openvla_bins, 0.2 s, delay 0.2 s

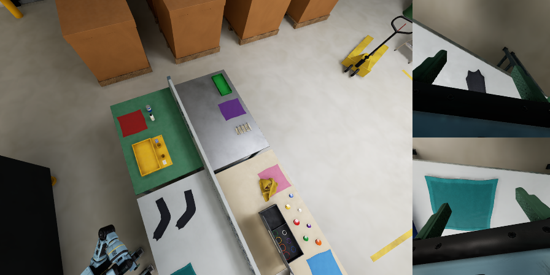R -374 1279 1353, -5 37 93, -68 -69 24, 110. L -607 1023 1448, -5 37 93, -68 -69 24, 110. Base. Camera 1970, 5 -37 -93

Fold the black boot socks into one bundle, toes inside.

128 128 128 128 128 128 255 128 128 128 128 128 128 255 134 140 124
